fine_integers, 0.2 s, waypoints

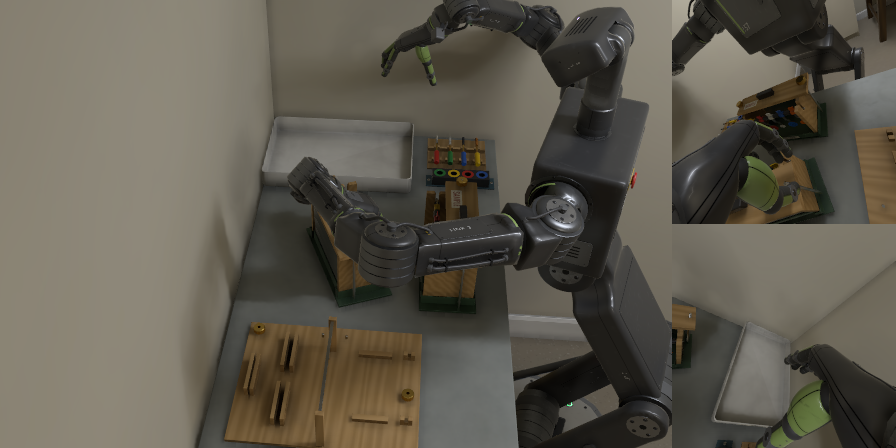R 470 -247 330, 0 0 -100, 100 1 0, 96, tips 15 -12 123, 21 106 124, 4 106 125, -13 107 122, -28 104 102. L 409 193 199, 0 0 -100, 66 75 0, 33, tips 15 -23 124, 24 -70 125, 7 -71 125, -10 -40 66, -21 -39 60. Base. Camera -61 1376 1390, 30 -68 -67, -92 -40 -1
46976,-24739,32963,-22104,-22291,37,9600,1494,-1203,12307,2111,10564,12424,395,10633,12532,-1254,10668,12163,-2815,10436,10223,40868,19256,19909,-11064,-29367,59,3255,1511,-2288,12396,2412,-7026,12526,651,-7060,12511,-1018,-4017,6614,-2123,-3941,5952,0,0,0

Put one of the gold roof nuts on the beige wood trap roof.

46992,-24755,32944,-22113,-22294,39,9600,1492,-1200,12307,2112,10562,12425,393,10631,12533,-1256,10666,12164,-2816,10434,10224,37498,22882,18118,-10547,-29547,62,3271,1526,-2296,12397,2414,-7016,12525,648,-7066,12508,-1027,-4020,6557,-2086,-3946,5957,-4,-17,2
